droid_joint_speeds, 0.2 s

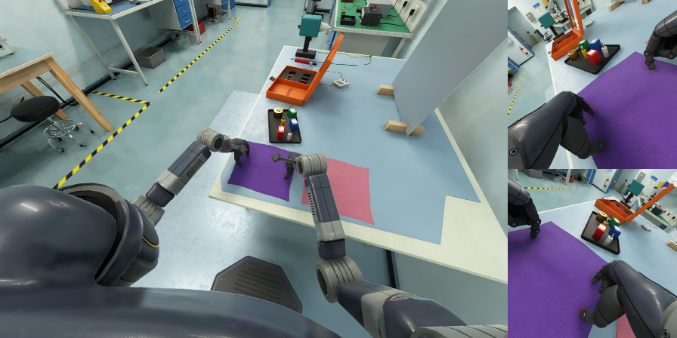R joints -18 24 -8 84 -1 -71 23, 539 1 14, -2 17 -99, 99 10 0, 34, tips 15 13 124, 15 80 125, 6 44 74, -10 40 66, -21 39 60. L joints 55 39 -71 87 41 -62 10, 548 199 15, -3 -17 -98, -98 19 0, 34, tips 15 -13 124, 15 -80 125, 6 -44 74, -10 -40 66, -21 -39 60. Torso joints 523. Base. Camera 100 21 615, 55 16 -82, 28 -96 0

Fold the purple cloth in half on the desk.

[0.00, 0.00, 0.00, 0.00, 0.00, 0.00, 0.00, 0.81, 0.002, 0.022, 0.005, 0.000, -0.022, 0.005, 0.000, 0.000, 0.000, 0.000, 0.000, 0.000, 0.000, 0.000, 0.000, 0.00, 0.00, 0.00, 0.00, 0.00, 0.00, 0.00, 0.69, 0.002, -0.020, 0.000, -0.001, 0.022, 0.002, 0.000, 0.000, 0.000, 0.000, 0.000, 0.000, 0.000, 0.000, 0.000, 0.000, 0.000, 0.000, 0.00]
